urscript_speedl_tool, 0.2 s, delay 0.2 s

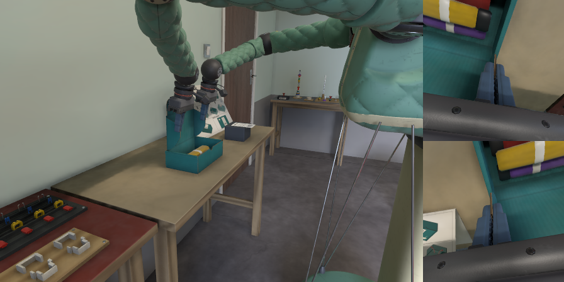R -37 254 1173, -18 98 9, -44 0 -90, 2. L -125 256 985, -18 98 8, -41 0 -91, 2. Base. Camera 1202, 0 30 96, 100 0 0

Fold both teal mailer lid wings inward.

speedl(in_tool([0.103, -0.010, 0.040, -0.13, -1.00, 0.04]), a=5) # right
rq_move(254) # right
speedl(in_tool([0.101, 0.010, 0.038, 0.14, -0.99, -0.05]), a=5) # left
rq_move(255) # left
set_base([0.000, 0.000, 0.00])
